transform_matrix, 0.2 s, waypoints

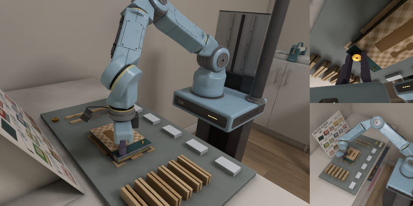R 635 142 57, 0 1 -100, -49 -87 -1, 21. Base. Camera 902 559 410, -61 -67 -41, -76 65 6
matrix: 0.874 -0.486 0.001 0.635 -0.486 -0.874 0.008 0.142 -0.003 -0.007 -1.000 0.057; gripper: 0.021
base: 0.000 0.000 0.000

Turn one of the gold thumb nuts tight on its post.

matrix: 0.580 -0.815 0.004 0.631 -0.815 -0.580 0.006 0.146 -0.003 -0.007 -1.000 0.057; gripper: 0.013
